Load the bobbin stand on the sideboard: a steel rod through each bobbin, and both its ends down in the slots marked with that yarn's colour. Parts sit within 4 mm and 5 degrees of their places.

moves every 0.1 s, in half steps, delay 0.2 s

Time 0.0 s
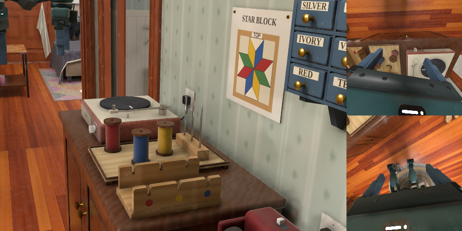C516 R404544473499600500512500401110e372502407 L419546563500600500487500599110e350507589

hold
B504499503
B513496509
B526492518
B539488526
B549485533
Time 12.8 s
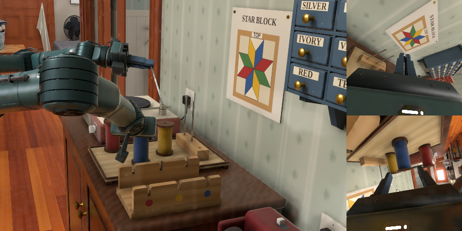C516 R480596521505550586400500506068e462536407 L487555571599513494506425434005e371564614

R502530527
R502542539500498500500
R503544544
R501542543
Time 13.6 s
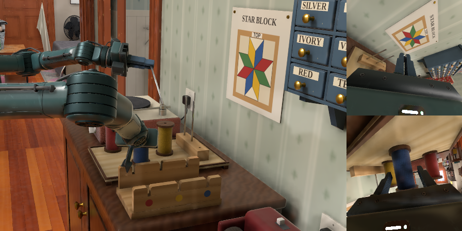C516 R481609534504550586400500505068e468545422 L487555571599513494506425434005e372564614

R501502503500500500460
R500500500500500500460
R500500500500500500490
R500500500500500500490
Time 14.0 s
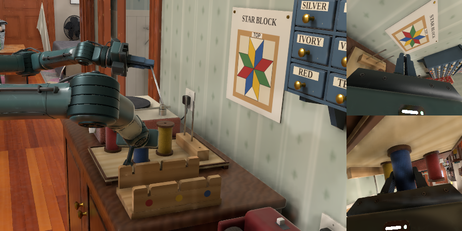C516 R481610536504550586400500505044e468546423 L487555571599513494506425434005e372564614

R500500500500500500490
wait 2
R500492500498500499500
R500484500497500498500
R498474499492498497500
R498468496484498495500
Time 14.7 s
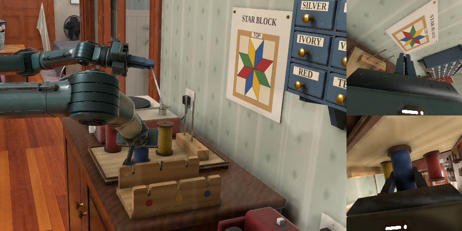C516 R481608536504551586400501504044e468543424 L487556571599513494506425434005e371564614

R500464493476498492500
R501464491469496490500
R502464489464496489500
R501462487463496488500
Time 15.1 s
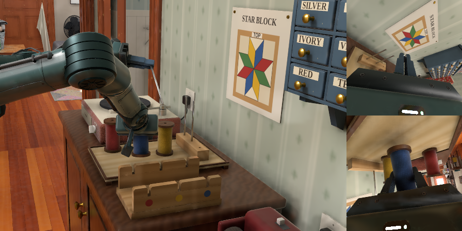C516 R481601534505564576400506501044e463524431 L487555571599513494506425434005e372564614

R501462487463496488500
R501462487464496489500 L498500499
R500464488463496491500 L498502499497500501500
R501464487463496488500e464466534 L501506498492500497500
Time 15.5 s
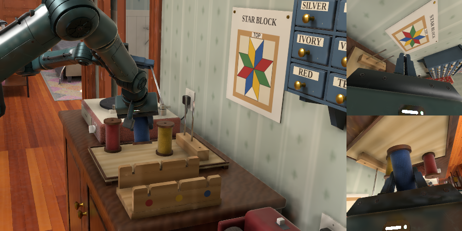C516 R481593531509582556401513496044e452506442 L487556571599513494506425434005e371564614

R503466483463496488500e478480524 L501512498485502493500
R507468478464496489500e487490518 L500516496479502489500
R510474473464496489500e494498513 L501522494471500486500
R512480465464496489500e501504510 L503526492466500486500
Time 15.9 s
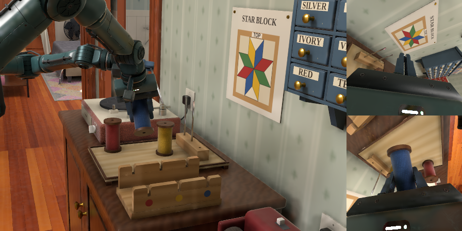C516 R482584527514595529403519487044e447501448 L487558570599507492501417444005e371569614

R517486458464496489500e505508508 L501528494465500485500
R517486454463496488500e507510507 L501528494466500483500
R517486454463496488500e509514508 L501528494466500483500
R519486455464496489500e511514509 L500526493467502484500
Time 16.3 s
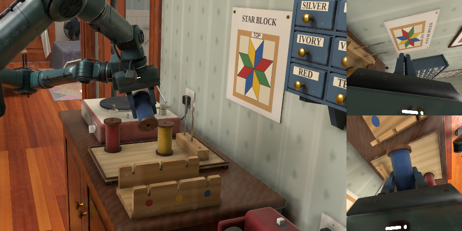C516 R485581519521598506405521479044e448502450 L487564568600495491493407465005e370585609

R519486455464496489500e512516510 L497524489469502485500
R517486454464496489500e512516510 L493520484472500487500
R517484454464496489500e509516513 L485516474481498493500
R517484458466496490500e506512513 L480508464489500495500
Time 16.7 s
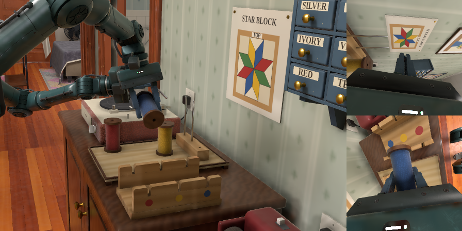C516 R488578509528594480407522470044e450506451 L487569566598483493483402488005e368602598

R514486466470498491500e500506514 L478502463
R512490474478498493500e496500514 L481500469
R505494484488498497500 L488500481500500500500
hold
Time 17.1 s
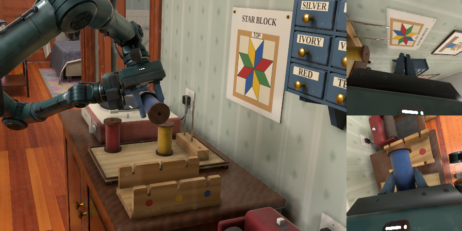C516 R491575501534586461409520464044e451507454 L482570559598481494481402492005e366608593

R500500500498500499500 L500500500
hold
L499500502
L492500497
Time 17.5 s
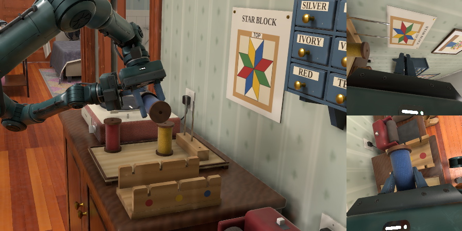C516 R492575501535585459409520463044e450507454 L482570558598481494481402493005e366609593

L483500497
L470498495
L458498495e469496511
L458498495
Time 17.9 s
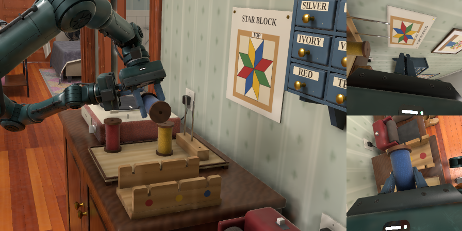C516 R492575501535585460409520463044e450507454 L478570557598481494481402493005e363609594

L465498495
L481498497
hold
hold
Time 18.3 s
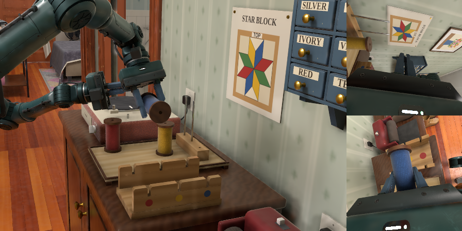C516 R492575501535585460409520463044e450507454 L471570557598481494481402493005e358608596

R498500503
R495498508
R490498515
R487498520500502500500
R487498525
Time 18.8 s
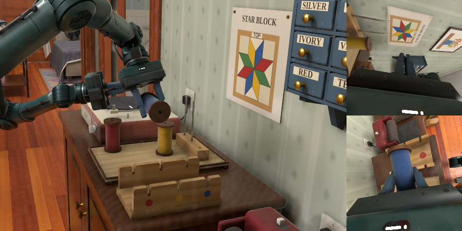C516 R491575502535585460409520463044e450507456 L471570557598481494481402493005e358608596

R487498525
R490496520
R494496517
R495496516
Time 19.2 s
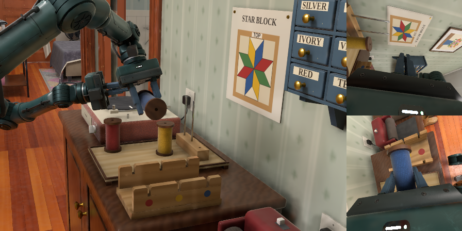C516 R488574507534585459409519464044e449508460 L471570557598481494481402493005e358608596

R494496513
R496498510
R497500508
R497500505
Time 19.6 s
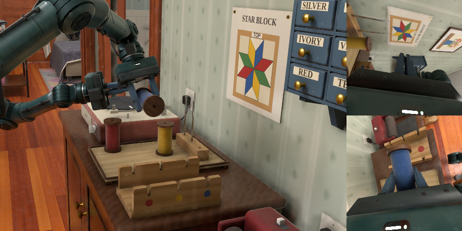C516 R487574510534585459409520464044e448508463 L471570557598481494481402493005e358608596

hold
hold
hold
L504500490
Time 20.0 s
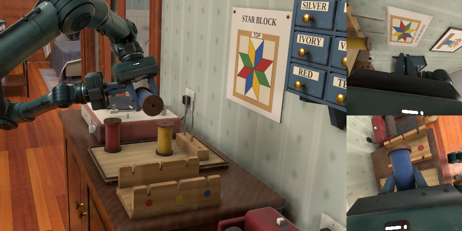C516 R487574511534585459409520464044e448509463 L471570557598481494481402493005e358608596

L508500479
L515500465
L522500450
L527500439
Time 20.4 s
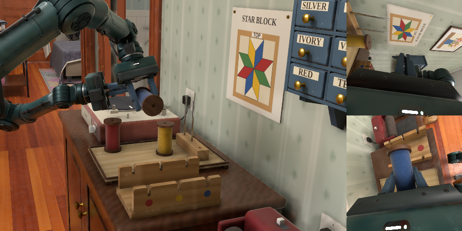C516 R487574511534585459409520464044e448509463 L473570552598481494481402493005e361610593

L528500433
L528500430
L527500434
L523500444
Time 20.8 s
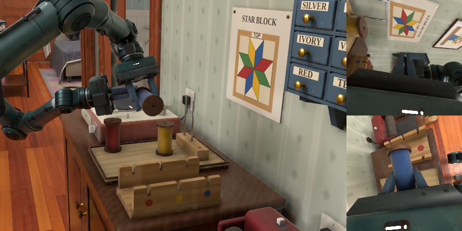C516 R487574511534585459409520464044e448509463 L478569538598481494481402493005e373615582

L518500457
L511500471
L508500484500500500519
hold
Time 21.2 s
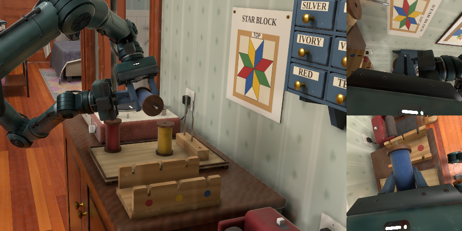C516 R487574511534585459409520464044e448509463 L482569528598481494481402492005e379617574

L501502498
hold
hold
hold
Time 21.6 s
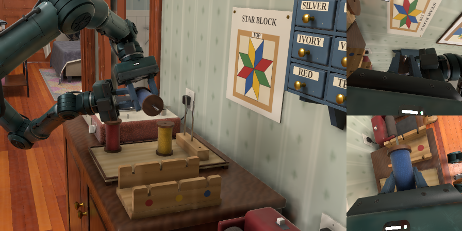C516 R487574511534585459409520464044e448509463 L482570527598481494481402492024e380617573

hold
hold
L498500499
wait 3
R505496492 L495498508
R511494479 L490498520
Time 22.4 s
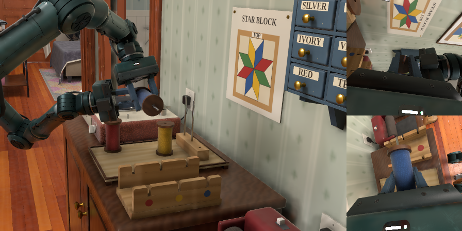C516 R487574511534585459409520464044e448509463 L482570527598481494481402492024e379617573

R518490460 L490500531503498502500
R524488447 L492500540510498504500
R535496444 L498500541519500507500
R545512455 L506502539526500512500
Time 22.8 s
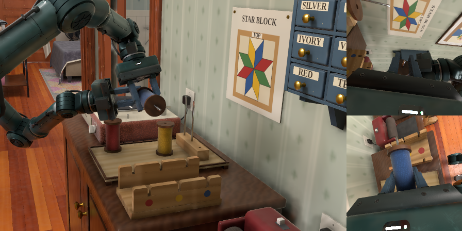C516 R490572504534585459409520464044e450507456 L481570532598482494482402491024e377615580

R554532470e533532478 L513502536529500514500
R560546483 L518502532533500516500
R564554493e534554502 L520502532534498517500
R563556497500500500500e532562506 L519502531534498517500
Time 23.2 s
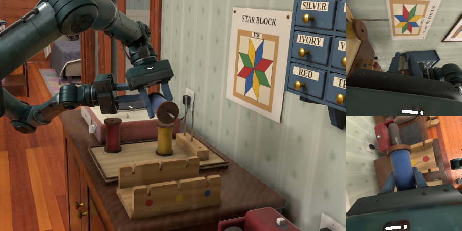C516 R501578495534585459409519464044e455512451 L483570541599493491491406468024e378603593

R561558496 L519502531534500517500
R559556497e523558512 L519502531535500515500
R546554498e521556508 L518502532535500515500
R534552495 L519502531534500517500
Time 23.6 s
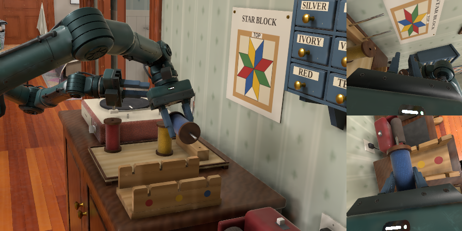C516 R513589494533585459409519464044e462525453 L487570548600505492500415447024e381590602

R519548496 L520502529534500517500
R509542494 L519504526535500515500
R503530495 L523510519535498515500
R502520497 L526514512534498517500
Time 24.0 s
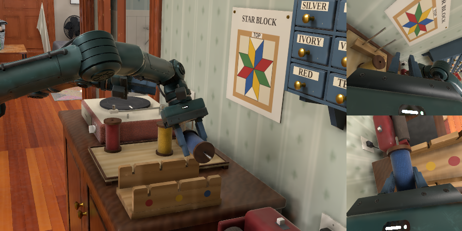C516 R520601493534585459409519464044e464533454 L491571555598520496510435424024e384578606

L529516506534500517500
R500502500 L530518505534500517500
L531520503534498514500
L531520503534498514500
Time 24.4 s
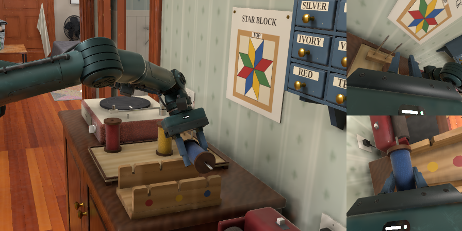C516 R520604492534585459409519464044e464534453 L497574557595530502516456412024e390570604

L531520503534498517500
L529518502534500517500
L531518503529500514500
L530518505524500510500
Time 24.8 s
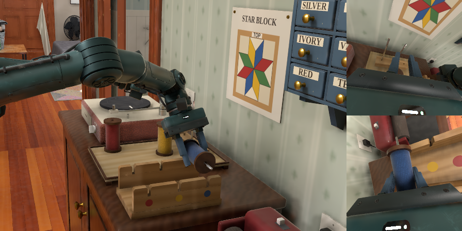C516 R520604492534585459409519464044e464534453 L504578557591538512520482404024e398565599

L526514504516500508500
L521510504510498504500
L512506503
L503502499500500500500
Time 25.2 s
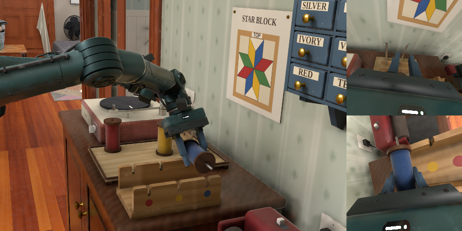C516 R520604492534585459409519464044e464534453 L510582558589542519521499402024e403563594

hold
hold
R500502500
R498508499
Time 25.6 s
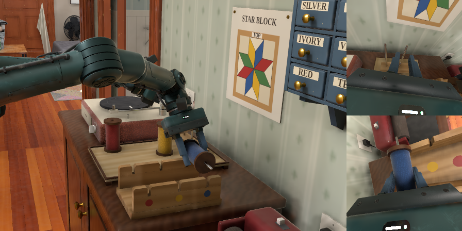C516 R520604492534585459409519464044e464534453 L511582558589542519521500402024e404563594

R498516499502500501500 L502500501
R499522497 L503502502
R501526498 L511504502
R500530500500498500500 L519506503
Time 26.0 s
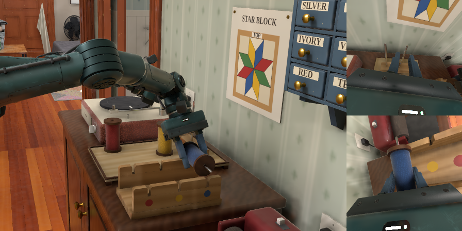C516 R520607492533585460409519464044e465536453 L511582559589542519521500402024e404563594

R500530500 L528508504
R500528500e506524499 L534508502
R500524500e506526494 L533506504
R500520500 L529504506
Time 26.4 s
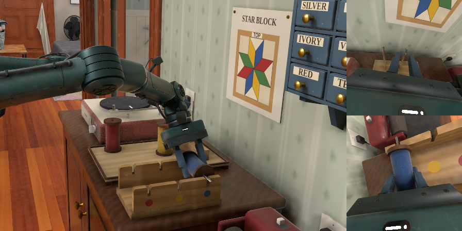C516 R520613492534585460409519463044e466540453 L517584559589542519521500402024e407564591

R500514500 L520500506
R499510502 L513500501
L506500501
R500500500
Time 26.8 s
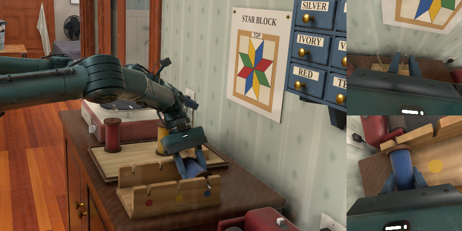C516 R520617492534585460409519463044e466543453 L522584560589542519521500402024e409563588

hold
R500500500500500500514 L500500500498500499476
hold
R500500500 L500500500500500500500
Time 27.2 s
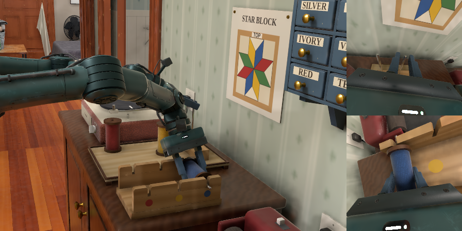C516 R520617492534585460409519463050e466543453 L522584560589542519521499402015e409563588

hold
hold
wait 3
R500492500 L500490500
R500480500 L500478500
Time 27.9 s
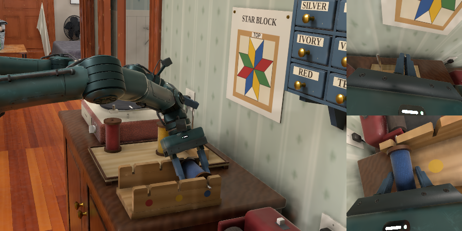C516 R520617492534585460409519463058e466543453 L522584560589542519521500402005e409563588

R499464502506502501500 L498460499498500499500
R498452503512502503510 L496444500497500498500
R496446507518504504500 L489426495490500496500
R494444510526504507500 L480414494485500493500
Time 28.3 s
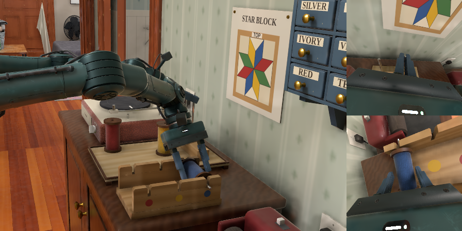C516 R520609493532588465408520465064e466539450 L521575560589542519521498402005e409560588

R496444514533506507500 L467418500480500490500
R496446514535506508500 L453430503476502490500
R491450518536506511500 L437450517474502488500
R488454523537506509500 L423470529474500488500
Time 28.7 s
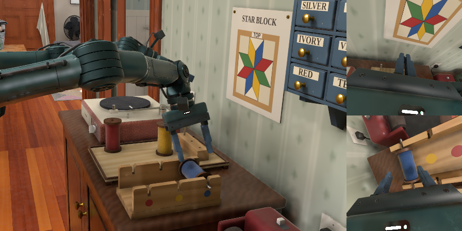C516 R519598495527595483406522474068e466533440 L515560560591539513521483404005e404555594

R481466533537506509500 L413490540474500488500
R476476542537506509500 L407500543474500488500
R472486548537506509500 L406504545472502487500
R467492552537506509500 L405504546472502487500
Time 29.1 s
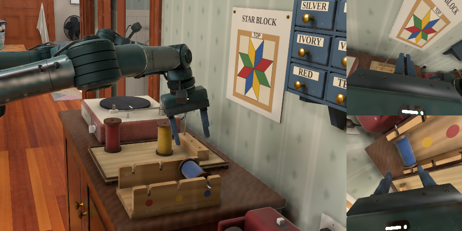C516 R515590502521597509404523484068e466533432 L497556568594532506518463409005e387559608

R465494556536506511500 L405504546474500488500
R465492556536506511500 L406504545474500488500
R466492554537506509500 L407504543474502488500
R464492553537506509500 L412504542474502488500
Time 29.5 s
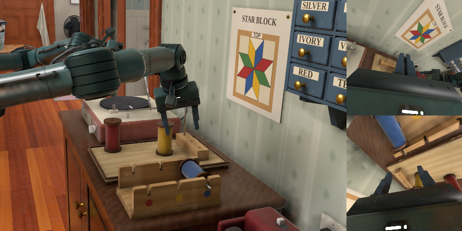C516 R508588514516593534402519495068e467536428 L476556578597524500514444418005e362563617

R466490554537506509500e501514484 L428504535479500492500
R466490554537504509500 L448504526485500493500
R469490554535504508500 L472502515
R471496550537506509500 L490500505497500498500
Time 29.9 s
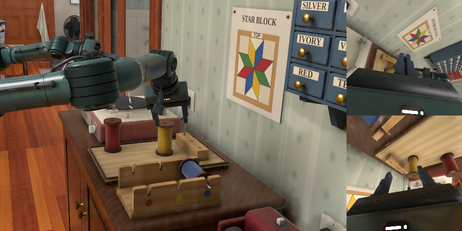C516 R501586526513581558401514504068e467540424 L460557586598517496509431428005e339561618

R476506546537506509500 L497502501
R483518539537506509500
R491528530533506507500
R499538521529504506500
